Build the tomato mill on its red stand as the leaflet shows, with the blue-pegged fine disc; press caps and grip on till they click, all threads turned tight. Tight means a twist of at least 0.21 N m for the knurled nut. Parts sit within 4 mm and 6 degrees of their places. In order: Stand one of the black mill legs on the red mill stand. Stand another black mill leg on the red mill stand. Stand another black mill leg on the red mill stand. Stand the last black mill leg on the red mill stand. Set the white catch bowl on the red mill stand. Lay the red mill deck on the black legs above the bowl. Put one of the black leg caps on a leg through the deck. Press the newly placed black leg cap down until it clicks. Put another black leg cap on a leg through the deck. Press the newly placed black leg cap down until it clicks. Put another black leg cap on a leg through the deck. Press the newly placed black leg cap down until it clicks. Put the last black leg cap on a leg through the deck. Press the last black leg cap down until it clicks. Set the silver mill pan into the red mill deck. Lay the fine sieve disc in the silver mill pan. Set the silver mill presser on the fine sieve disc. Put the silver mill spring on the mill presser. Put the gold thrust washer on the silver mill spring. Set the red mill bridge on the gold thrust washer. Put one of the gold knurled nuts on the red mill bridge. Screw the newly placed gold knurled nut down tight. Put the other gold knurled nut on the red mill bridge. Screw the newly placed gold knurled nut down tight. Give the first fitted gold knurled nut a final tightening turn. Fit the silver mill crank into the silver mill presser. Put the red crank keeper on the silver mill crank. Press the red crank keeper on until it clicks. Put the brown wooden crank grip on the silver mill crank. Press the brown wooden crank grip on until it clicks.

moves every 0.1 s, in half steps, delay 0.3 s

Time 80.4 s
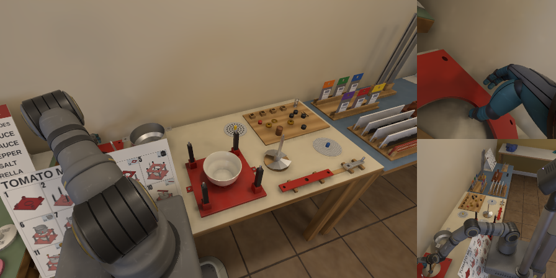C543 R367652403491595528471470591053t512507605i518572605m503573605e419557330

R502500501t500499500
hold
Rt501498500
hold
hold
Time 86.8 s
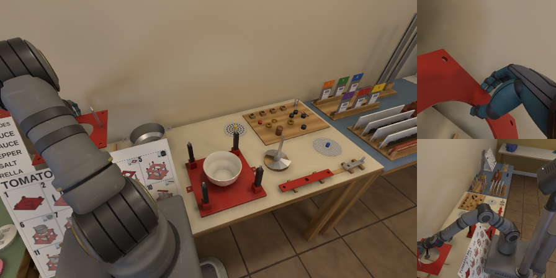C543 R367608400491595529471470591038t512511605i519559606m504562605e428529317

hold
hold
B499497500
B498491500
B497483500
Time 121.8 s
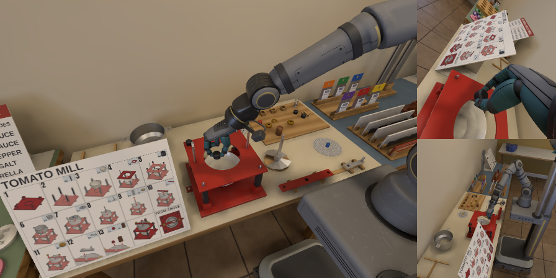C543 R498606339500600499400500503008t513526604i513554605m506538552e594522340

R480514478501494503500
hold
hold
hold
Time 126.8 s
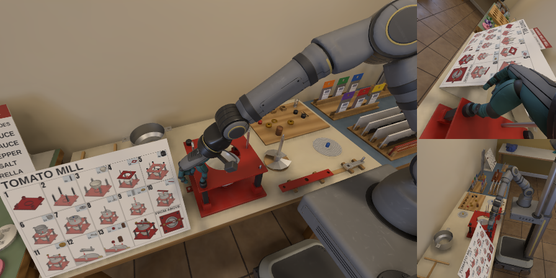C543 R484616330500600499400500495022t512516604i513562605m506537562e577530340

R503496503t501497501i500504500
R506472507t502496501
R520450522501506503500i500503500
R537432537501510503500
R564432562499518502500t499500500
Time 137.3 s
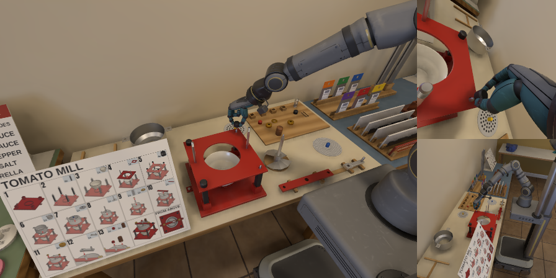C543 R521614388500600501411500546008t513526604i513554605m506538553e604526347

R500516500
R502514501
R502510501
hold
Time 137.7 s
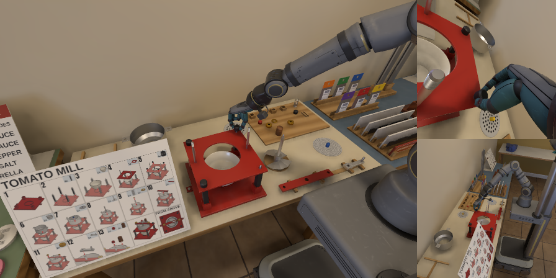C543 R521618388500600502411499546008t513526604i513554605m506538553e602526347

hold
hold
Rt502508498i501492498
R500498500t500503499i500497499
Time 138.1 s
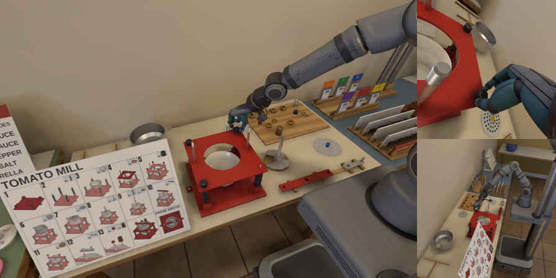C543 R521619388500600502411499546008t513526604i513554605m506538553e601526347

Rt500499500i500501500
Ri500501500
Rt500498500i500502500
Rt500498500i500502500
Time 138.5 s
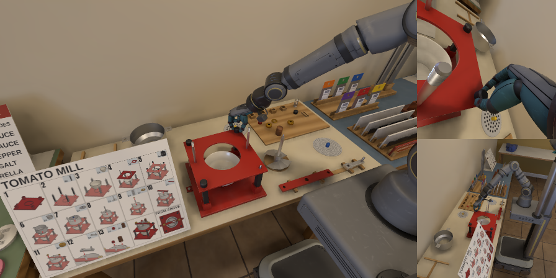C543 R521619388500600502411499546010t513525604i513556605m506538553e601526347

Rt500493500i500506500m500500501
Rt500493500m500499505
R502494501
R502480501m500500505
R502468501m500500505
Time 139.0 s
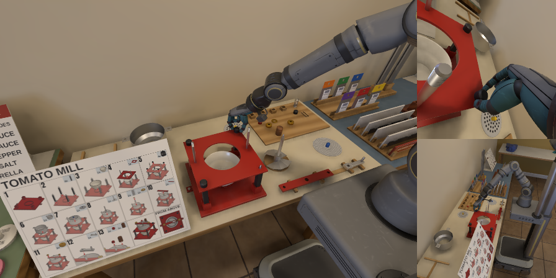C543 R521619388500600502411499546016t513521604i513560605m506538553e601526347

R502464501t500499500
R494468504m500499503
R473482516498500499500
R459498525496500499500
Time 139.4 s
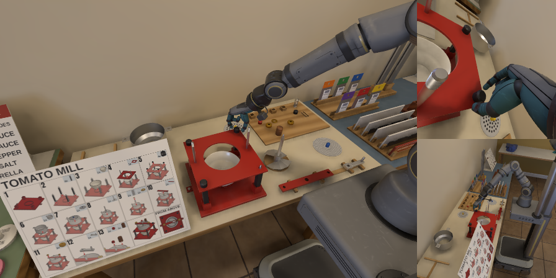C543 R521616388500600502411499546020t513517604i513562605m506537560e603525346

R462512522
R478520513
R493522506
R499518502
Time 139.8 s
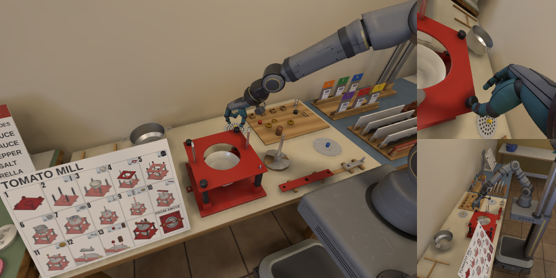C543 R517614390500600501411500546021t513516604i513562605m506536562e601528349

R502520501
R504522501
hold
R504520501
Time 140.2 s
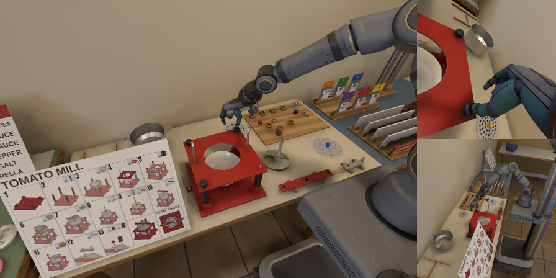C543 R515616391500600500411500546021t513516604i513562605m506536562e600530350

Rt500500501
hold
hold
R503498503t500496501i500504500
R507476505t500495501
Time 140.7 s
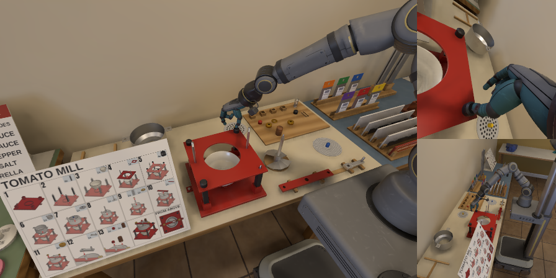C543 R515616391501600500411501546021t513516604i513562605m506536562e599530350

R515456512501504503500t500495501
R527442520501508503500
R554460539500518500500t500500499
R575488557500526500500
R595516573500532500500t500501500
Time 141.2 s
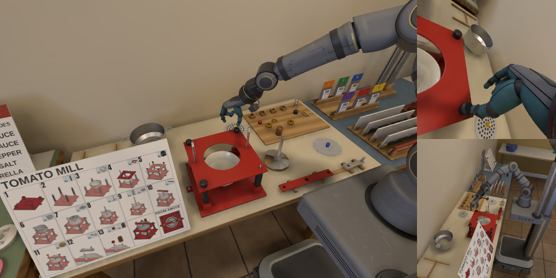C543 R517611392500600500412500547027t513511605i513566605m506536562e602528349

R603534580500534500500
R608542582500536500500e528506506
R608546582500536500500
R610546583500538500500
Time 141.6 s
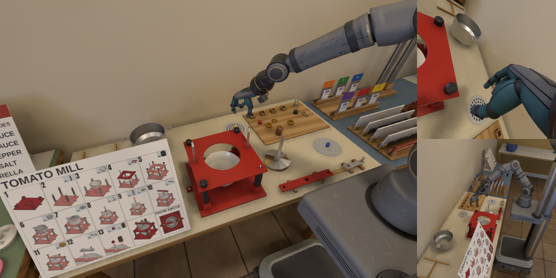C543 R530611402500600500420500560026t513512605i513566605m506536562e607526347

R610546583500536500500
R610546583503536499500
R608548582503536499500
R608548582501536498500
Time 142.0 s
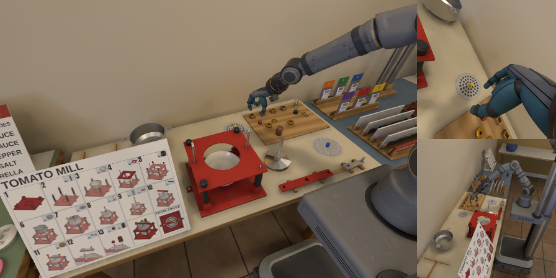C543 R547619414500600499434500575026t513512605i513566605m506536562e611528349

R608546582500538500500
R610546583500538500500
R608548582502538501500
R608548582503536499500
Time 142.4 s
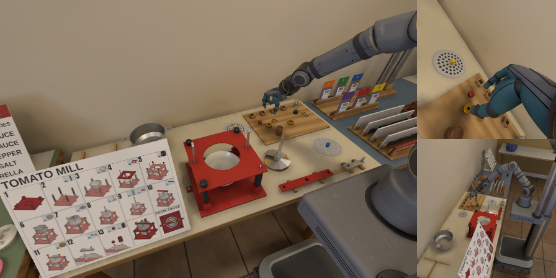C543 R564626427500600500450501586026t513512605i513566605m506536562e612532353

R608548582501536498500
R608546582501536498500
R607546580500536500500
R600542575502534501500
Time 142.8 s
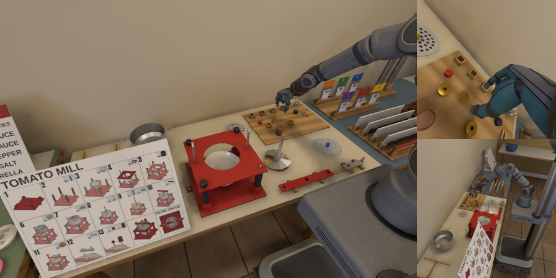C543 R582634439500600500468500595026t513512605i513566605m506536562e614539358

R590538567503530499500
R574530555503526499500
R553524541501518498500
R533514525500512500500
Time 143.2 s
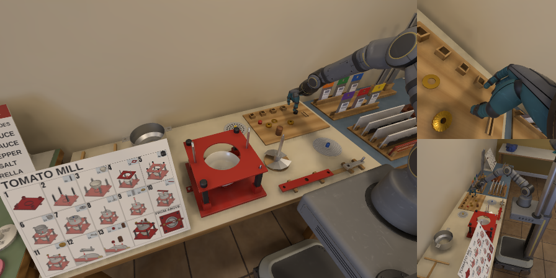C543 R598641451500600499486501599026t513512605i513566605m506536562e617549363

hold
hold
hold
hold
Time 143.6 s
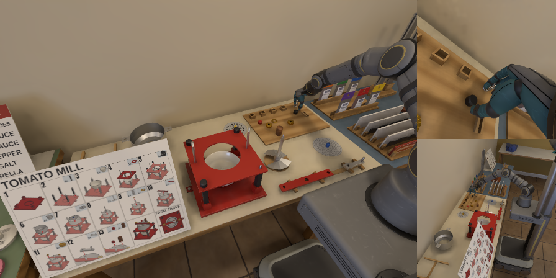C543 R605644456500600499494501600026t513512605i513566605m506536562e618555365

hold
hold
R498498499
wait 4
R501516498t500505500i500495500
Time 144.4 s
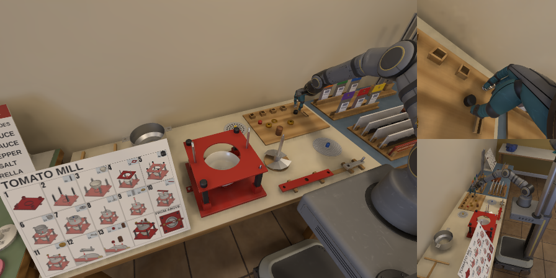C543 R605644456500600500495500600026t513512605i513566605m506536562e618555365

R501534496502500501500
R501544496t500505500i500495500
R501542498t500505500i500495500
R500530500t500505500i500495500
R500520500t500505500i500495500
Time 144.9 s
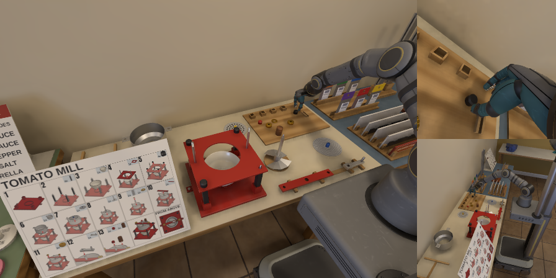C543 R605647456500600500495500600020t513516605i513562605m506536562e617557366

R500512500t500506500i500495500
Rt500506500i500495500
R500502500t500506500i500495500
Rt500504499i500497499
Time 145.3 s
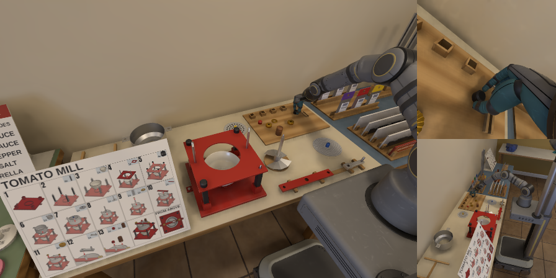C543 R605651456500600500495500600012t513521605i513556605m506536562e617559366

Rt500508497i501493497m500500499
Rt501512496i502489496m500500497
hold
Rm500500497
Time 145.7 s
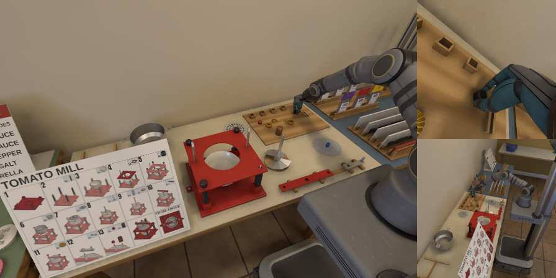C543 R605652456500600500495500600009t513524605i513555606m506536562e617559366

Rm500500497
hold
R500490500
R499476497m500500497
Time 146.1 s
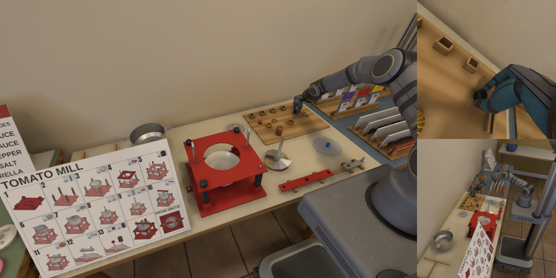C543 R605652456500600500495500600008t513525604i513554605m506537558e617559367

R495452490500502500500e502458488
R489430479500504500500e495434479
R473418458500506500500m500501498e474408467
R455420432498510499500e443392453
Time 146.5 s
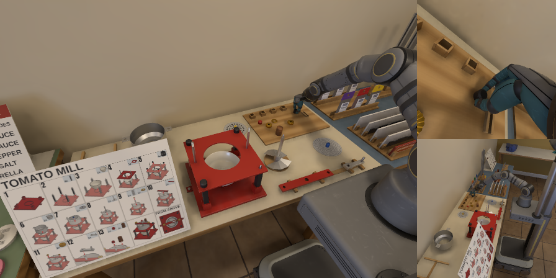C543 R605649456500600501495499600008t513525604i513554605m506537555e617557366

R438430407498512499500e410386439
R428442388498516499500e387396426
R425452381500518500500
R423456378500518500500
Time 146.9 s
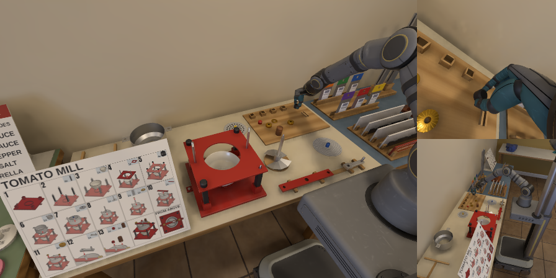C543 R599637447500600500499500600008t513525604i513554605m506538553e610542360

R422458377500518500500
R422458377500518500500
R419460379500518500500
R417462378500518500500
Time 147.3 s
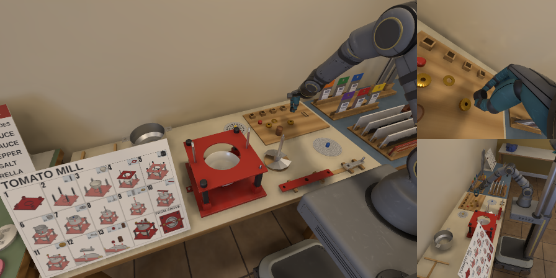C543 R586630429500600501508499600008t513525604i513554605m506538553e590529346

R417464378498518499500
R417464378498518499500e471472383
R417464378498518499500
R417466378500516500500
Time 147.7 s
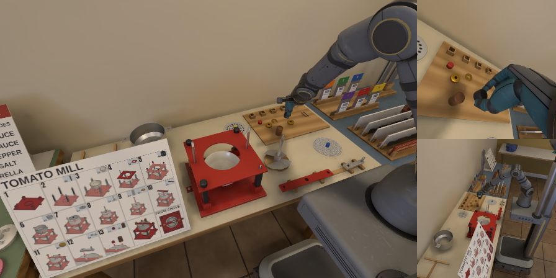C543 R573624410500600501518499598008t513525604i513554605m506538553e576523327

R417468378500516500500
R418472376498516499500
R420476375498516499500
R424480370499516497500
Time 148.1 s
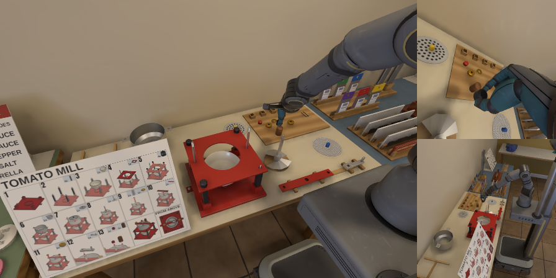C543 R559619391500600501527499596008t513525604i513554605m506538553e575519310

R430484366499516497500
R438486362500516500500
R443488364500516500500
R451490371500516500500
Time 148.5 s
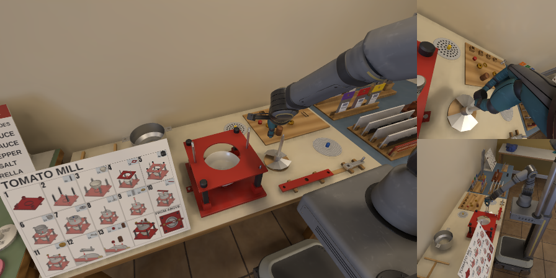C543 R547615371500600501535499594008t513525604i513554605m506538553e578517300

R457492390498514499500
R468492414498510499500
R478494443
R488496468498504499500
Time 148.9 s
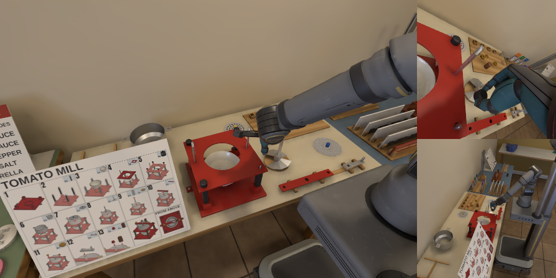C543 R538614351500600501543499590008t513525604i513554605m506538553e580517293

hold
hold
hold
hold
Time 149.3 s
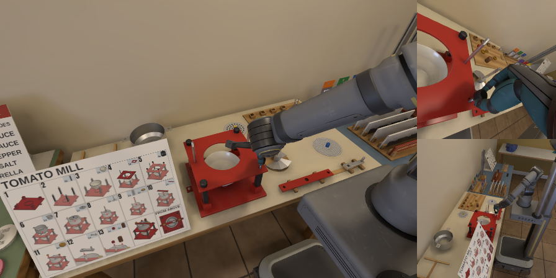C543 R535613344500600500546499589008t513525604i513554605m506538553e580517291

hold
R501500503
R503500503
R502500505
Rt502510497
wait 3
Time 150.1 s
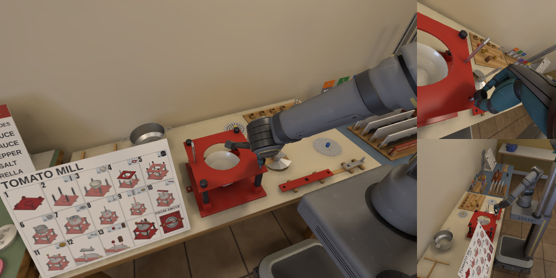C543 R535613344500600500546500589008t513525604i513554605m506538553e580517291

R502506501
R500512500
R502518501
R502520501
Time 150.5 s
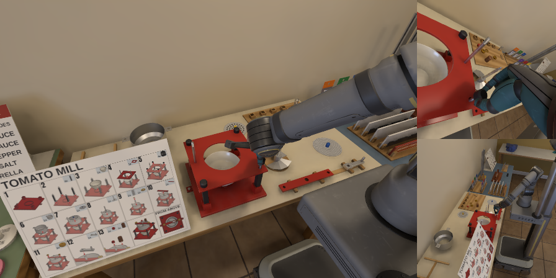C543 R535613344500600500546500589008t513525604i513554605m506538553e580517291

R502520501
R501520503
R501518503
R501516503
